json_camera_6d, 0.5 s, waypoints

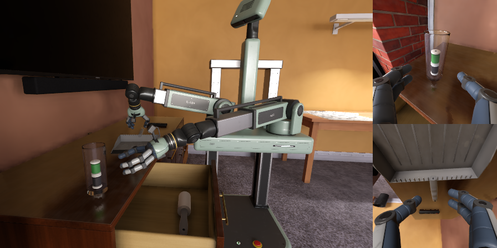R -271 9 1104, -6 67 74, -100 0 -8, 52, tips 0 -35 145, 12 34 147, -12 34 147. L -200 121 630, -88 36 -32, -41 -19 89, 90, tips 0 54 146, 12 -53 147, -12 -53 147. Camera 336, 2 -98 -20
{"right": {"position": [-0.271, 0.009, 1.104], "rotation": [0.051, 0.742, -0.668, -0.997, 0.000, -0.076], "gripper": 0.052, "thumb": [0.000, -0.035, 0.145], "index": [0.012, 0.034, 0.147], "middle": [-0.012, 0.034, 0.147]}, "left": {"position": [-0.200, 0.121, 0.630], "rotation": [-0.257, -0.915, -0.311, -0.406, -0.190, 0.894], "gripper": 0.090, "thumb": [0.000, 0.054, 0.146], "index": [0.012, -0.053, 0.147], "middle": [-0.012, -0.053, 0.147]}}

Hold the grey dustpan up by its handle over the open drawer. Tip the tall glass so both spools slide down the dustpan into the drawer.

{"right": {"position": [-0.270, 0.031, 1.133], "rotation": [0.051, 0.742, -0.668, -0.997, 0.000, -0.076], "gripper": 0.041, "thumb": [0.000, -0.030, 0.145], "index": [0.012, 0.029, 0.146], "middle": [-0.012, 0.029, 0.146]}, "left": {"position": [-0.239, 0.130, 0.616], "rotation": [-0.257, -0.915, -0.311, -0.406, -0.190, 0.894], "gripper": 0.080, "thumb": [0.000, 0.049, 0.146], "index": [0.012, -0.048, 0.147], "middle": [-0.012, -0.048, 0.147]}}
